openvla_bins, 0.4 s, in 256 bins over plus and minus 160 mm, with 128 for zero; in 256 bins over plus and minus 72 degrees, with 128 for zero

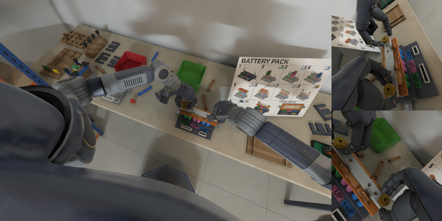R 241 30 672, 0 47 88, 3 -88 47, 27, tips 10 25 123, 24 65 124, 7 69 126, -9 40 62, -21 40 55. L 91 -25 703, 1 47 88, -99 -10 6, 30, tips 18 -24 124, 24 -70 125, 6 -69 125, -9 -40 63, -21 -39 57. Base. Head 22 62. Camera 1558, 0 -47 -88

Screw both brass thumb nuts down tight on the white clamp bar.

128 129 129 128 110 94 79 131 128 129 128 131 129 127 129 128 127 128 131 128 128 130 128 129 129 128 109 94 80 127 129 128 128 128 128 128 129 128 127 128 130 127 127 129 128 128 128 128 128
